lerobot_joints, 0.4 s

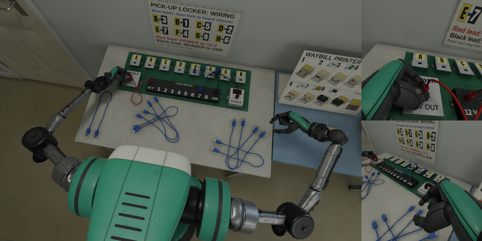R joints -1 73 35 88 121 -89 -11, 420 -435 221, -19 60 -78, 93 35 4, 11, tips 15 28 124, 15 66 125, 7 43 74, -10 40 66, -21 40 59. L joints 71 69 -78 89 94 -20 44, 632 291 53, 23 -69 -69, -95 -32 1, 1, tips 16 -34 124, 17 -56 126, 7 -45 63, -11 -43 56, -22 -42 51. Torso joints 207. Base. Camera 98 -89 1061, 31 6 -95, 17 -98 0
{"right_j1.pos": -1.4, "right_j2.pos": 72.7, "right_j3.pos": 35.0, "right_j4.pos": 88.2, "right_j5.pos": 120.6, "right_j6.pos": -89.1, "right_j7.pos": -10.7, "right_grip.pos": 12, "right_thumb_x.pos": 14.9, "right_thumb_y.pos": 28.2, "right_thumb_z.pos": 124.2, "right_index_x.pos": 15.2, "right_index_y.pos": 65.7, "right_index_z.pos": 125.4, "right_middle_x.pos": 6.7, "right_middle_y.pos": 43.4, "right_middle_z.pos": 74.1, "right_ring_x.pos": -9.7, "right_ring_y.pos": 40.1, "right_ring_z.pos": 65.9, "right_little_x.pos": -21.0, "right_little_y.pos": 39.6, "right_little_z.pos": 59.5, "left_j1.pos": 71.4, "left_j2.pos": 68.8, "left_j3.pos": -77.7, "left_j4.pos": 88.7, "left_j5.pos": 94.1, "left_j6.pos": -19.8, "left_j7.pos": 44.4, "left_grip.pos": 1, "left_thumb_x.pos": 15.8, "left_thumb_y.pos": -34.1, "left_thumb_z.pos": 123.9, "left_index_x.pos": 17.1, "left_index_y.pos": -55.5, "left_index_z.pos": 126.0, "left_middle_x.pos": 6.8, "left_middle_y.pos": -44.6, "left_middle_z.pos": 62.8, "left_ring_x.pos": -10.6, "left_ring_y.pos": -43.2, "left_ring_z.pos": 56.3, "left_little_x.pos": -22.2, "left_little_y.pos": -41.7, "left_little_z.pos": 51.4, "t1.pos": 206.6, "forward.pos": 0.0, "left.pos": 0.0, "turn_left.pos": 0.0}

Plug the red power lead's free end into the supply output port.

{"right_j1.pos": -0.5, "right_j2.pos": 71.3, "right_j3.pos": 32.8, "right_j4.pos": 92.1, "right_j5.pos": 120.4, "right_j6.pos": -89.9, "right_j7.pos": -20.0, "right_grip.pos": 18, "right_thumb_x.pos": 14.9, "right_thumb_y.pos": 24.2, "right_thumb_z.pos": 124.2, "right_index_x.pos": 15.2, "right_index_y.pos": 69.7, "right_index_z.pos": 125.4, "right_middle_x.pos": 6.6, "right_middle_y.pos": 43.7, "right_middle_z.pos": 73.7, "right_ring_x.pos": -9.8, "right_ring_y.pos": 40.2, "right_ring_z.pos": 66.0, "right_little_x.pos": -21.1, "right_little_y.pos": 39.5, "right_little_z.pos": 59.1, "left_j1.pos": 71.4, "left_j2.pos": 69.1, "left_j3.pos": -77.9, "left_j4.pos": 89.2, "left_j5.pos": 93.7, "left_j6.pos": -19.5, "left_j7.pos": 44.9, "left_grip.pos": 0, "left_thumb_x.pos": 15.6, "left_thumb_y.pos": -33.2, "left_thumb_z.pos": 123.9, "left_index_x.pos": 17.6, "left_index_y.pos": -55.7, "left_index_z.pos": 126.0, "left_middle_x.pos": 6.8, "left_middle_y.pos": -44.6, "left_middle_z.pos": 62.7, "left_ring_x.pos": -10.7, "left_ring_y.pos": -43.5, "left_ring_z.pos": 56.1, "left_little_x.pos": -21.9, "left_little_y.pos": -41.7, "left_little_z.pos": 51.5, "t1.pos": 206.8, "forward.pos": 0.0, "left.pos": 0.1, "turn_left.pos": 0.0}
